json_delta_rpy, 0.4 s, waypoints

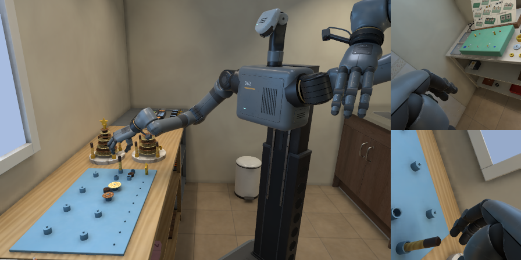R 570 -451 121, -2 -45 -89, 96 -25 11, 41, tips 17 19 123, 26 78 125, 6 76 124, -13 40 66. L 393 441 476, 0 0 -100, -94 -34 0, 96, tips 17 13 122, 29 -106 123, 6 -107 125, -18 -107 121. Base. Camera 1006 690 596, -59 -75 -30, -79 61 1

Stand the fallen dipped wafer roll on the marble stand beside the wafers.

{"right": {"position": {"x": -0.9, "y": -3.3, "z": -9.9}, "rotation": {"roll": 12.6, "pitch": -0.3, "yaw": -0.4}, "grip": 0.45, "thumb": {"thumb_x": 0.0, "thumb_y": -2.0, "thumb_z": 0.0}, "index": {"index_x": 0.1, "index_y": -0.9, "index_z": 0.2}, "middle": {"middle_x": 0.0, "middle_y": 1.0, "middle_z": 0.0}, "ring": {"ring_x": 0.0, "ring_y": 0.0, "ring_z": 1.3}}, "left": {"position": {"x": 0.1, "y": -0.3, "z": 0.2}}, "base": {"forward": -0.1, "left": 0.0, "turn_left": 0.0}}
